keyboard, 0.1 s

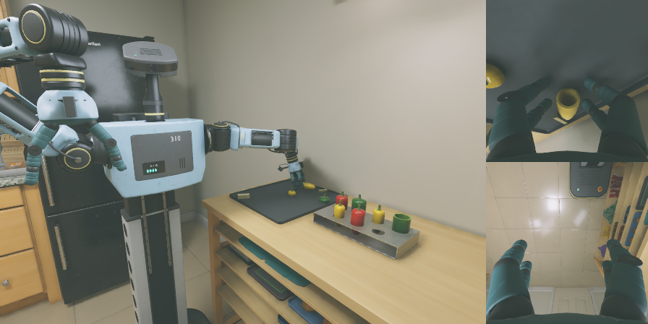R -295 111 435, 0 100 0, 80 0 60, 112, tips 19 -66 131, 19 66 131, -19 66 131, -19 -66 131. L 305 443 1302, 30 95 -11, 34 0 94, 47, tips 19 32 131, 19 -31 131, -19 -32 131, -19 31 131. Base. Camera 1330, 0 23 97, 100 1 0

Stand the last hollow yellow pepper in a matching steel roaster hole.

-
